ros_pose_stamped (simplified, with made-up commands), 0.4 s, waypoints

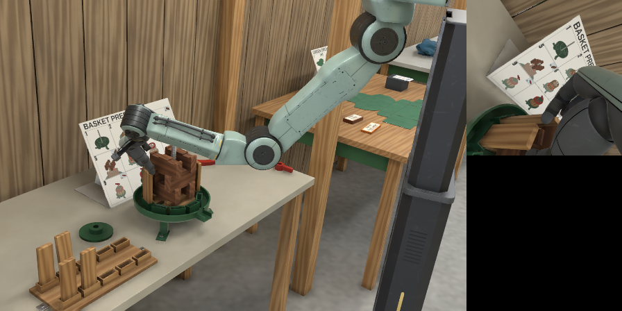R 683 79 215, -26 -44 -86, 86 -52 1, 26, tips 20 24 148, 20 86 150, 8 53 77, -13 51 68. Base. Camera -31 1373 930, 29 -86 -41, -93 -35 8
pose: {position: {x: 0.6834, y: 0.0788, z: 0.2148}, orientation: {x: 0.840, y: 0.474, z: -0.228, w: 0.132}}
gripper: {position: 0.0263}
thumb: {thumb_x: 0.0199, thumb_y: 0.0244, thumb_z: 0.1484}
index: {index_x: 0.0198, index_y: 0.0860, index_z: 0.1498}
middle: {middle_x: 0.0084, middle_y: 0.0534, middle_z: 0.0767}
ring: {ring_x: -0.0135, ring_y: 0.0510, ring_z: 0.0677}
base: {forward: 0.0000, left: 0.0000, turn_left: 0.000}

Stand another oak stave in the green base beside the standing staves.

pose: {position: {x: 0.6770, y: 0.1669, z: 0.2114}, orientation: {x: 0.724, y: 0.663, z: -0.142, w: 0.127}}
gripper: {position: 0.0270}
thumb: {thumb_x: 0.0202, thumb_y: 0.0244, thumb_z: 0.1485}
index: {index_x: 0.0198, index_y: 0.0879, index_z: 0.1498}
middle: {middle_x: 0.0074, middle_y: 0.0523, middle_z: 0.0882}
ring: {ring_x: -0.0134, ring_y: 0.0481, ring_z: 0.0798}
